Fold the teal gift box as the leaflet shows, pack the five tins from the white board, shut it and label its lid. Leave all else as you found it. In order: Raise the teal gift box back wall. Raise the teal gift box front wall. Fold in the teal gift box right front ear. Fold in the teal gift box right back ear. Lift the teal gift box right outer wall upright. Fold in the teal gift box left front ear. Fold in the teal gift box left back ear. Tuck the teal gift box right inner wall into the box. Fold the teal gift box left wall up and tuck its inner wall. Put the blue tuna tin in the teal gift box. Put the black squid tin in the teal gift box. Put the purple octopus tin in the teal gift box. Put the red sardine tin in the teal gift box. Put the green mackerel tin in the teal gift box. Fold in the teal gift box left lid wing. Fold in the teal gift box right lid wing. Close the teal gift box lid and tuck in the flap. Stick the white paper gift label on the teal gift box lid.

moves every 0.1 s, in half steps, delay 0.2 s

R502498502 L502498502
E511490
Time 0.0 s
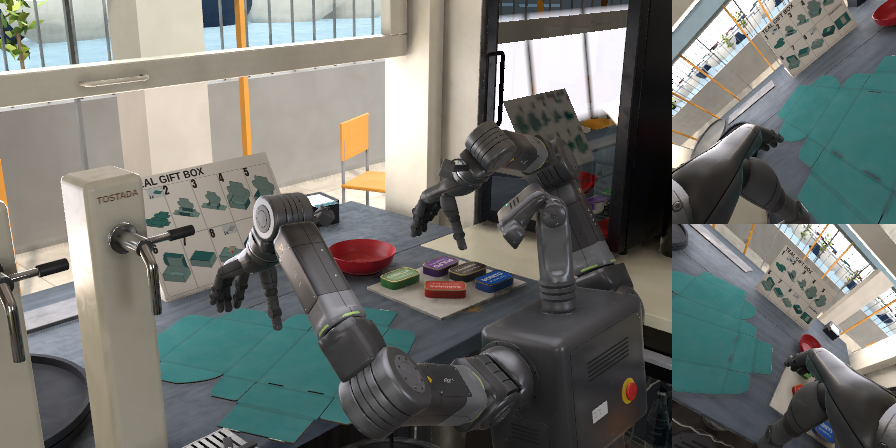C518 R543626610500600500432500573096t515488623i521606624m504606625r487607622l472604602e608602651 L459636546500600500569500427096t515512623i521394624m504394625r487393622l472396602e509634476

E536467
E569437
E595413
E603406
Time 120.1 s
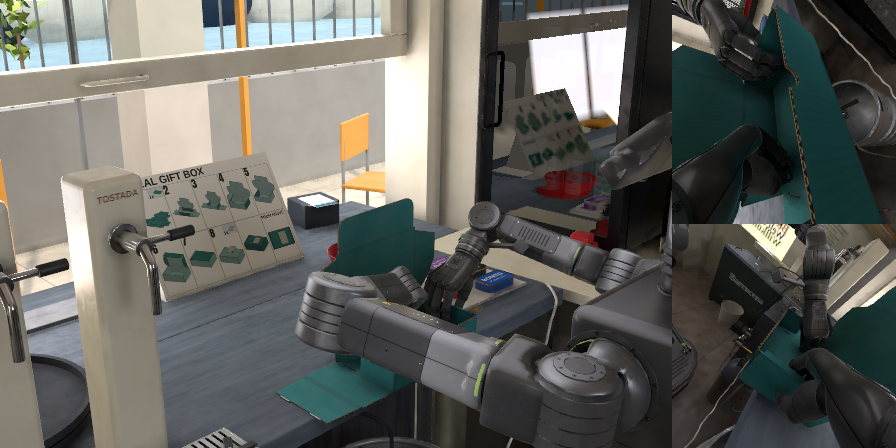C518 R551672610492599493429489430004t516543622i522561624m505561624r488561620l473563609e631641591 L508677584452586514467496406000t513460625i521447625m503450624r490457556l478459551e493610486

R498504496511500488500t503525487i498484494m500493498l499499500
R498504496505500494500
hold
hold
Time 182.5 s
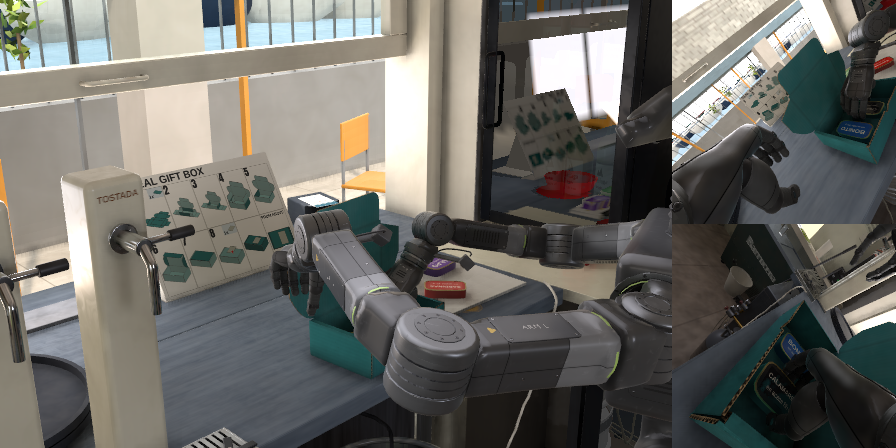C518 R521677614481597516439501421050t515513624i521579625m504578625r488576621l473575609e616645644 L481632551492597525531526409041t515482624i521425625m504425625r487425622l472422609e521607446

hold
R502498501500500500500
hold
hold
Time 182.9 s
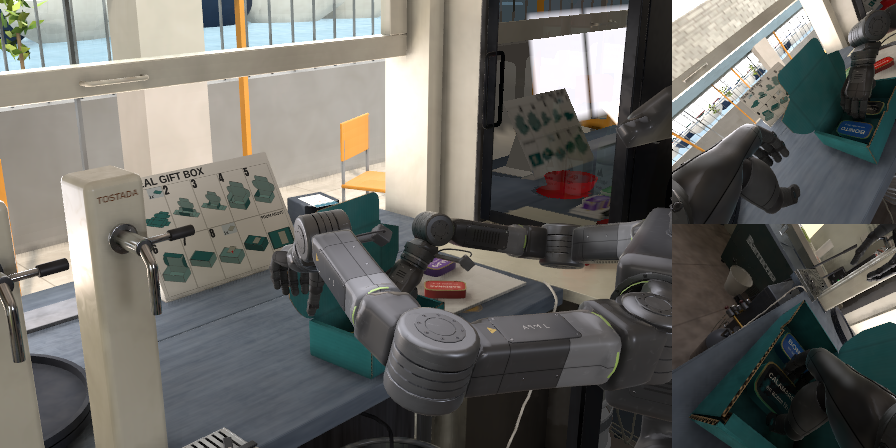C518 R521677614482597516439501421050t515513624i521579625m504578625r488576621l473575609e616645644 L481632551492597525531526409041t515482624i521425625m504425625r487425622l472422609e521607446

R503498500
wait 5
Rt500514498i500493499m500495499r500499500
Rt501500500i500499500m500499500r500499500
Rt500499500i500501500m500501500r500501500l500501500
Rt500499500i500502500m500502500r500502500l500502500
Rt500499500i500503500m500503500r500503500l500503500
Rt500498500i500503500m500503500r500503500l500504500
Rt499494500i500506500m500506500r500509500l500511500
Rt499496500i500504500l501508500
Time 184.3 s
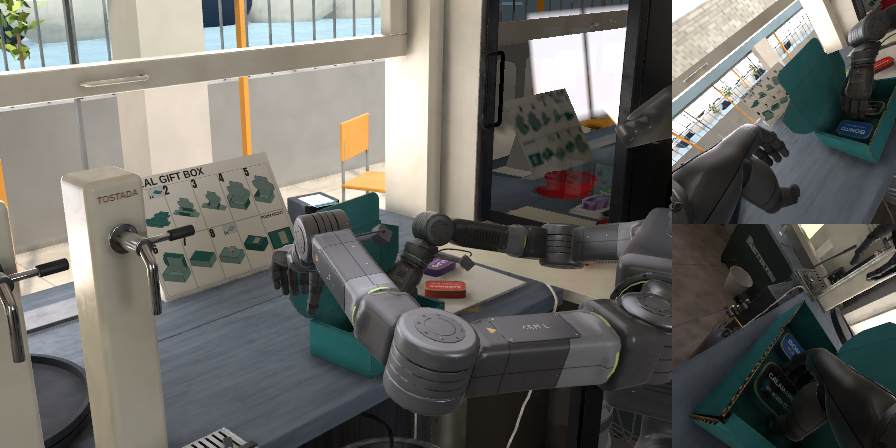C518 R521677614482597516439501421056t516510624i521582625m504581626r488578621l473577609e616645644 L481632551492597525531526409041t515482624i521425625m504425625r487425622l472422609e521607446

Rm500504500r500507500l501505500
Rt500501500l500502500
Rt500501500
Rl499503500
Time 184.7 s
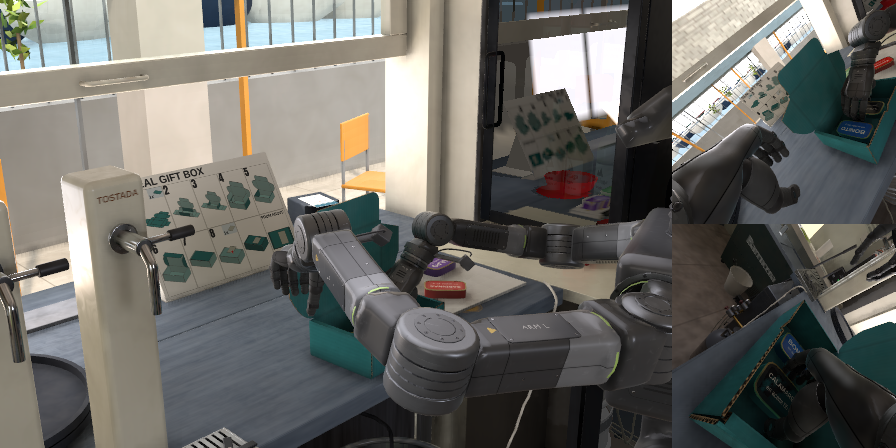C518 R521677614482597516439501421065t515506624i521586625m504586625r487587621l473586609e616645644 L481632551492597525531526409041t515482624i521425625m504425625r487425622l472422609e521607446

hold
Rl500501500
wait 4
R503498502
R503498502501500498500
hold
R503498500500500500500
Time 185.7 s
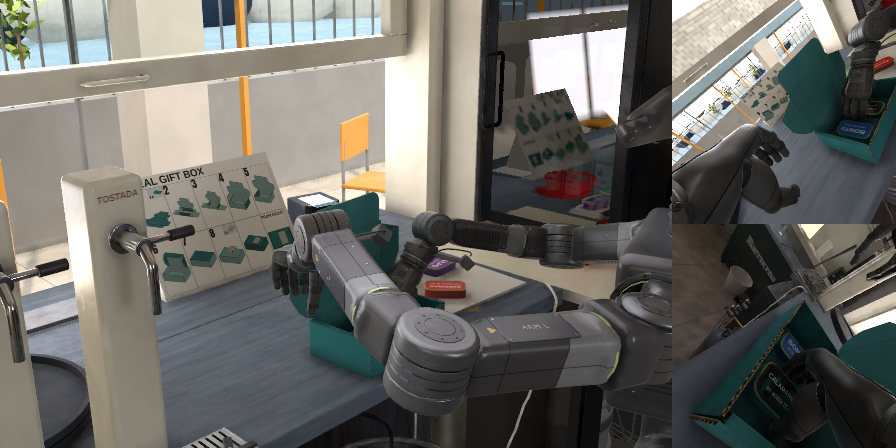C518 R521677614482597516439501421064t515507624i521586625m504586625r487587621l472589609e616645644 L481632551492597525531526409041t515482624i521425625m504425625r487425622l472422609e521607446

hold
R503492500t500497500i500503500m500503500r500503500l500503499
R503462500i500504500m500504500r500504500
R503428500t500497500
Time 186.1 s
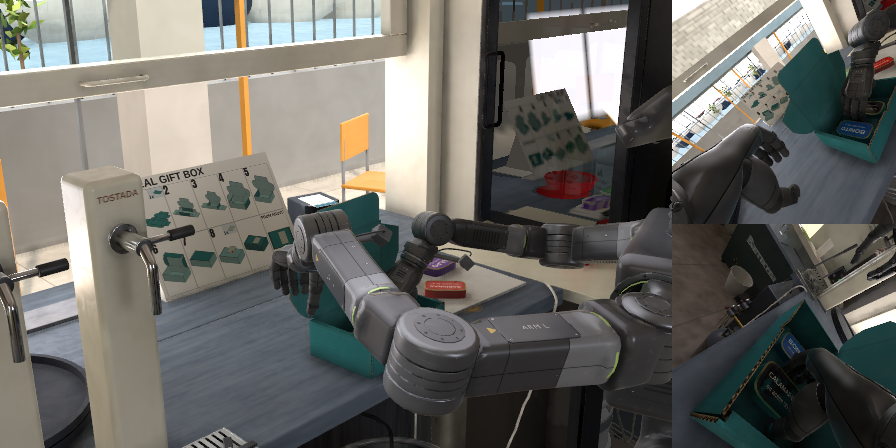C518 R521677614482597516439502421065t515507624i521587625m504587625r487588621l472589609e616645644 L481632551492597525531526409041t515482624i521425625m504425625r487425622l472422609e521607446

R503404500
R508402503500502500500
R526414519500510500500
R546432538500522500500
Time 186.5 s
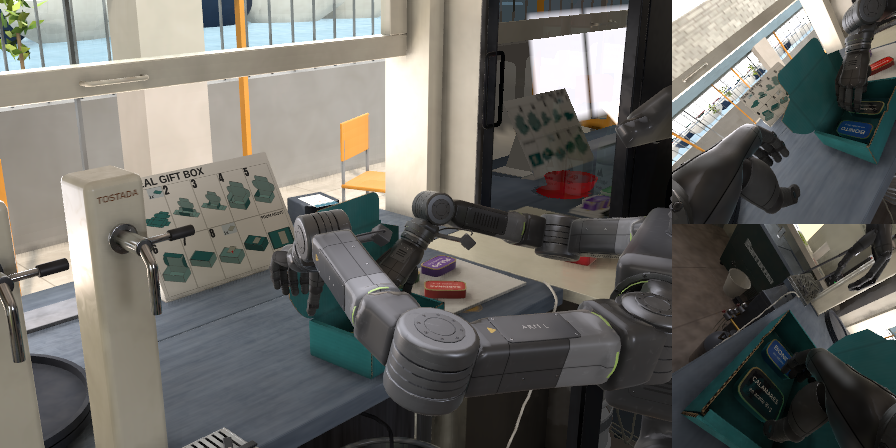C518 R522661615482597516438502421071t515504624i522590625m504590625r487591621l472592608e614638645 L481632551492597525531526409041t515482624i521425625m504425625r487425622l472422609e521607446

R570462563500534500500
R584484575500542500500
R592498581498544499500e606492535
R591498583500546500500e608486528
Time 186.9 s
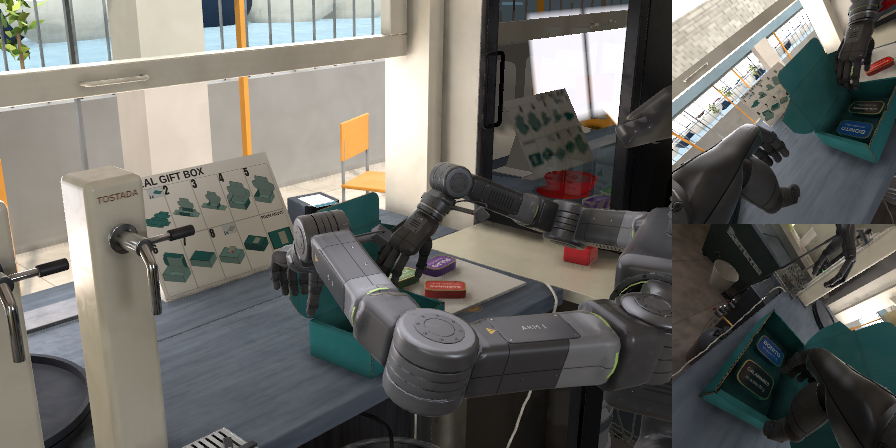C518 R533652625485597520424502435071t515504624i522590625m504590625r487591621l472592608e626634651 L481632551492597525531526409041t515482624i521425625m504425625r487425622l472422609e521607446

R581498586500548500500
R571498593501552498500
R554500603498556499500
R538500611500560500500
